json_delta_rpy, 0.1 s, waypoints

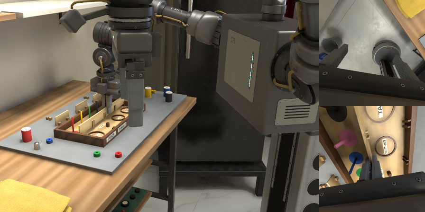R 503 -320 56, 0 1 -100, -85 52 0, 3. L 499 405 352, 0 0 -100, 0 -100 0, 110. Camera 560 926 549, -19 -91 -36, -98 19 2

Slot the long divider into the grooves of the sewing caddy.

{"right": {"position": {"x": 0.4, "y": 0.6, "z": -5.3}, "rotation": {"roll": 0.9, "pitch": -0.6, "yaw": 0.1}, "grip": 0.00}, "left": {"position": {"x": -0.7, "y": 0.5, "z": 0.2}}}
